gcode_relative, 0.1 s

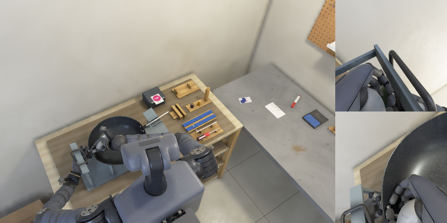R 554 114 177, 14 86 -49, 78 -40 -48, 3, tips 17 32 106, 19 56 106, 7 44 65, -10 40 59, -22 41 52. L 556 116 177, -4 -94 35, -99 -1 -14, 0, tips 17 -36 106, 19 -54 107, 7 -44 65, -10 -43 57, -22 -41 52. Base. Camera -294 184 1478, 52 -34 -78, -52 -85 2

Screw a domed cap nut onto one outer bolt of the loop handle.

T1 G91 G1 X0.4 Y0.7 Z0.2 A0.1 B-1.1 C0.6 S5.2
T1 M100 (thumb) -0.7 -1.2 -0.1
T2 G91 G1 X0.0 Y0.0 Z0.0 A0.0 B0.0 C0.0 S0.1
